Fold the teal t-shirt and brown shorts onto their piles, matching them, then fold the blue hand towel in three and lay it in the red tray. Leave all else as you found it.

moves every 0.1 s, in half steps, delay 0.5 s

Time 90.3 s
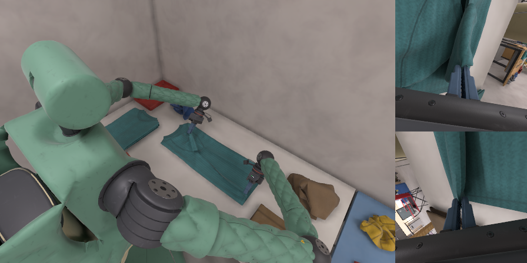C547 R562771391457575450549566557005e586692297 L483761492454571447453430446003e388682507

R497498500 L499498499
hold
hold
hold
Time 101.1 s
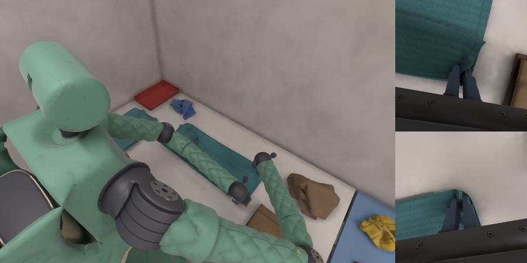C547 R594779430522594527576500435008e582699292 L557779386523594526575500434007e449717454

R494484503497500500500e504492513 L493486504
R492460503e510484513 L492462506
R489430509499500496500e513480513 L489434509497500497495
R482416510499502496500e513480515 L482416510
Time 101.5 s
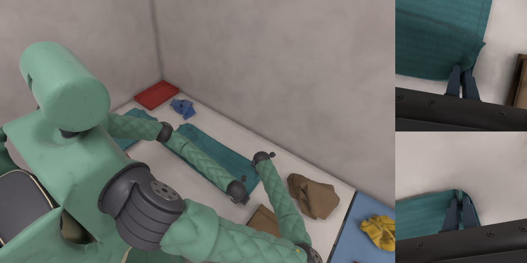C547 R593779431523594526576500434008e582699293 L555779387523594526575499434006e447718455

R475408517497502494500 L475410517496502496500
R471410522494500494500 L471412522497502494500e484474543
R464418529494500494500 L464420529497500494500e478474546
R460424533496502493500 L458424535494500494500e468476547
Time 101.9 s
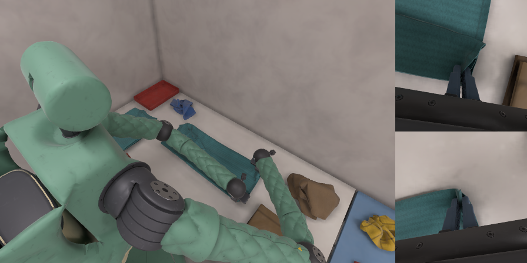C547 R592774431523594525576499434007e583697294 L555774388523594526575499434005e447716456

R454430539496502493500 L455430538494502494500e458480549
R450434543494502494500 L450434540497502494500e454480547
R447440543496502496500 L448442542497500494500e451480547
R446442545497502494500 L446446545497500494500e444480549
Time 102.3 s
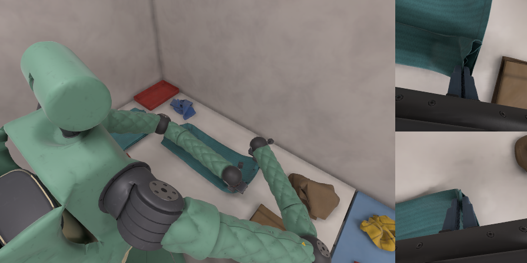C547 R587755436527594523575494434007e586693297 L549755392527593523575494434003e444711465

R441448546496500493500 L443448548497502494500e436480549
R439452549496500493500 L440454548496502496500e429480548
R437460551497502494500 L437460551494500494500e424480547
R434460553497502494500 L436462555496500493500
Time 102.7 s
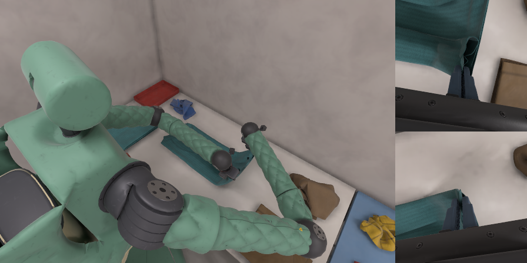C547 R577741444531593519574489433007e587691309 L539741401532593519574489433003e435707476

R434468553494500494500 L436468555497502494500
R433470558496500493500e469498595 L433472555496502496500
R433476555497502494500e468496591 L434478553496502496500
R430478555497502494500e463498590 L433480555497500494500
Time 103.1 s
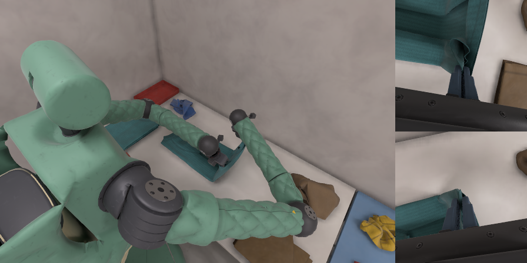C547 R565730455536592516573484433007e585691325 L527730412536592516572484433003e421702487

R432486556497502494500e458500590 L432486556497500494500
R432492556497500494500e453500588 L432492556497502494500
R432496556497500494500e451500586 L432498556496502496500
R432500556496500496500e446500584 L433502555494500494500
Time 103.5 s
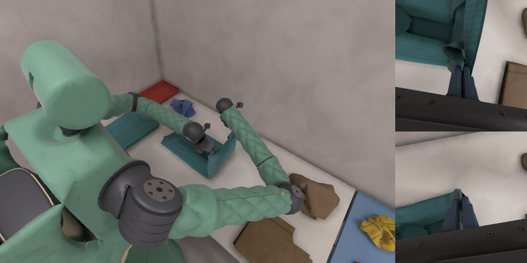C547 R551724468540591513571478433007e580691344 L513724424539591513571479433003e401698496

R434504553496502496500e443498582 L436504555496500493500
R434504553497502494500 L436506555497502494500
R434508553497500494500 L434510553496502496500
R436516552497500494500 L436518552496502496500e388454489
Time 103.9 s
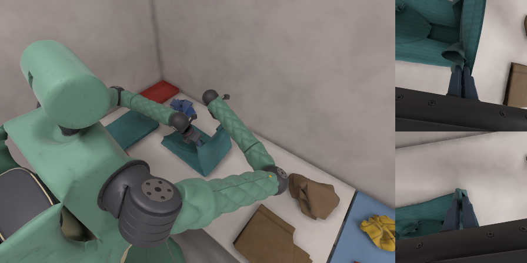C547 R536721481544589510570474433007e572690363 L498722437543590510569474433003e377692502

R436524552497500494500 L437526553496502493500e394450483
R439530552497502494500 L439532552496500493500e396452481
R440536551497502494500 L439536549496500493500
R443540548497500494500 L443540548497502494500
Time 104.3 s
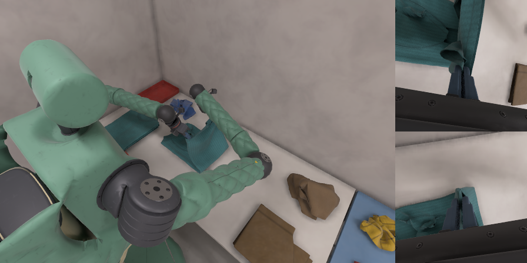C547 R521723493547588506568469433007e560690380 L484723450547588507568469433003e350684503

R446546542497500494500e425500555 L447546543497502494500
R448552539497500494500e420500554 L448554542494502494500
R454556539497502494500e416502550 L453558538494502494500
R457562536497502494500 L457564536496500493500
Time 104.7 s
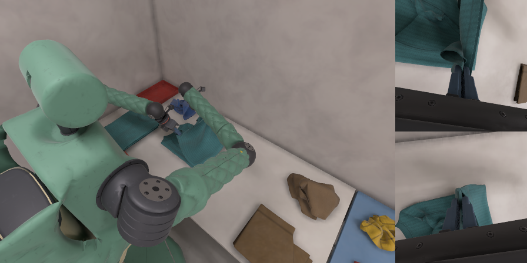C547 R507729506551586503565464434007e546691394 L470730462551586504566464434003e325674500

R464568529497500494500 L464570529497500494500
R469576523497500494500 L469576523497502494500
R476582516 L478580517
R482580510 L483580512
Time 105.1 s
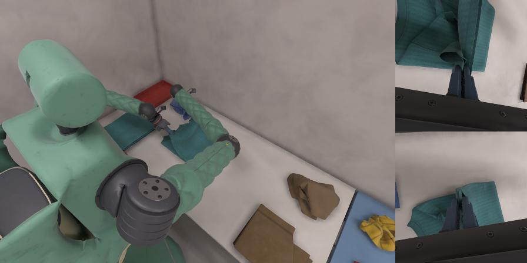C547 R495741516555584500563459434007e531691405 L458741473555584500563458434003e309666494

R490564504e445510514 L492566503
R496542501 L496546499
R501518499 L497520497
hold
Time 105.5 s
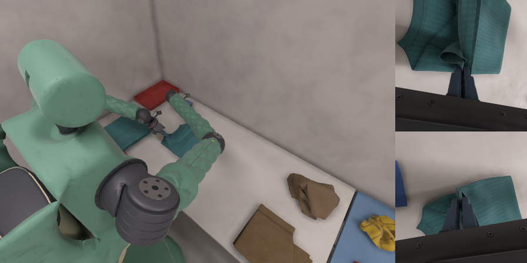C547 R488757523558581497560454435007e515694412 L450757480559581497560454435003e302664491

hold
hold
hold
hold
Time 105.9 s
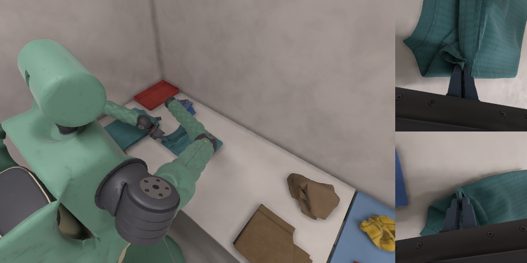C547 R486770525558581497560454435007e506698413 L448771481559581497560454435003e303670489

L503498494
R501496493
L503496494
R501496496
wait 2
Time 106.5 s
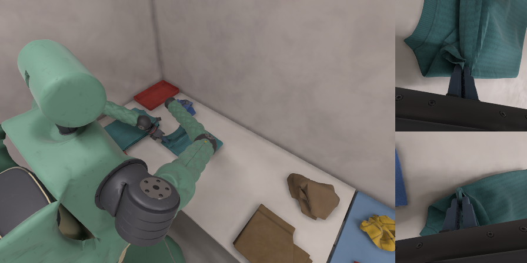C547 R486770524558581497561454435007e506698413 L448771481559581497561454435003e303670489

hold
hold
hold
hold
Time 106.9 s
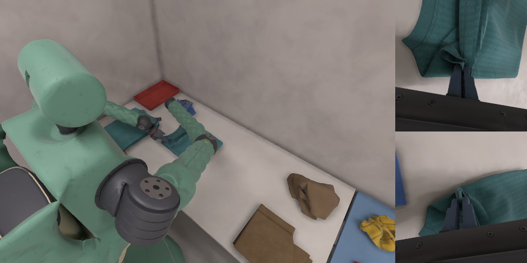C547 R486770524558581497561454435007e506698412 L449771481559581497560454435003e304670489

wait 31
R497498500496502496505 L496498499494502497510
R494500503490502493517 L493500502490504493519
R490498504487502493500 L493500504489504492500e506480511
R492498503490504493500 L493498504490502493500
R496496499494502494500
L497496497
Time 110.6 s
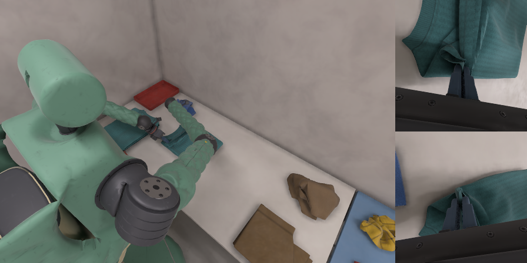C547 R486771524559581497560454435007e506698413 L449771481559581496560453435003e304670489

R501494496 L493494502
L486494509
L487494507
hold
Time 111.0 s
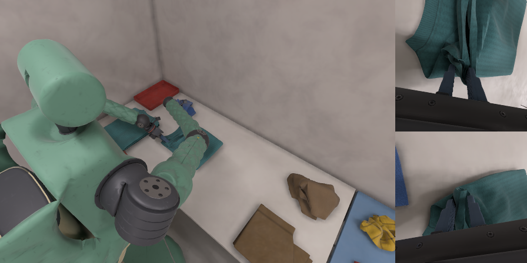C547 R484771526563577489556445438024e497695417 L447771483563577489556445438022e303666490

hold
hold
hold
hold
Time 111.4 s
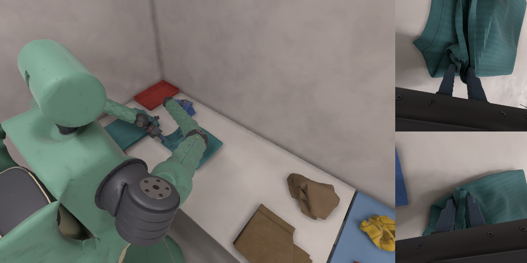C547 R484771526563577489556445438024e496695418 L445771484563577489556445438022e302664490

hold
L500498494
hold
R500496497501500501500 L499496496
R496490501503500506500 L493490502501500501500
R490480504507498510500 L486482506503500506500
